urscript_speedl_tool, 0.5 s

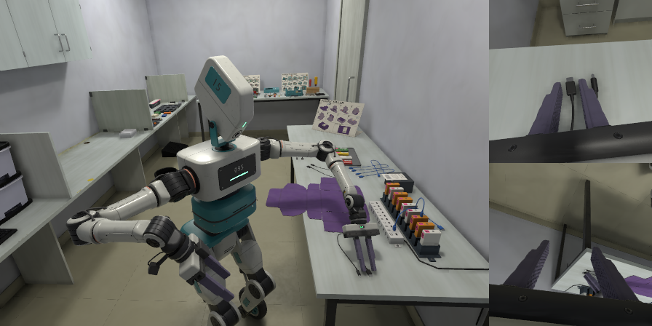R -86 638 601, 57 82 10, -18 0 98, 70. L 429 840 846, 3 71 -71, -100 0 -4, 28. Base. Camera 860, -2 40 91, 100 6 0

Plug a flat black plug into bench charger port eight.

speedl(in_tool([0.000, 0.000, 0.000, 0.00, 0.00, 0.00]), a=5) # right
rq_move(115) # right
speedl(in_tool([-0.004, 0.000, 0.005, 0.01, 0.01, -0.01]), a=5) # left
rq_move(255) # left
set_base([0.000, 0.000, 0.000])
